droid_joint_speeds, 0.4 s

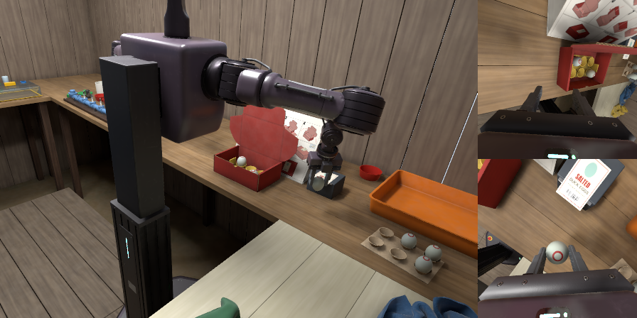R joints 78 81 -97 112 -62 -7 77, 414 -344 139, 15 13 -98, 67 -74 0, 44. L joints 76 73 -86 101 -67 21 120, 447 270 199, 0 -50 -87, 1 -87 50, 60. Torso joints 820. Base. Camera -549 -747 698, 70 57 -44, 65 -75 6

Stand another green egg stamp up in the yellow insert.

[-0.03, -0.72, 0.08, 0.16, -0.17, -0.30, 0.85, 0.64, -0.01, 0.00, 0.00, 0.00, 0.01, 0.00, 0.00, 0.45, 0.003, 0.000, 0.000, 0.000]
